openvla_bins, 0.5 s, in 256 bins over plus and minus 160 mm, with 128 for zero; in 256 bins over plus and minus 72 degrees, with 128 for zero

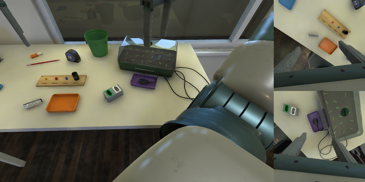R 69 -196 498, 0 64 77, 67 -57 48, 86. L -418 -125 417, 0 64 77, 69 -56 47, 128. Camera 494, 0 -64 -77

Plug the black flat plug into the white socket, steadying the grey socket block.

103 185 193 129 106 101 83 128 128 128 128 128 128 255
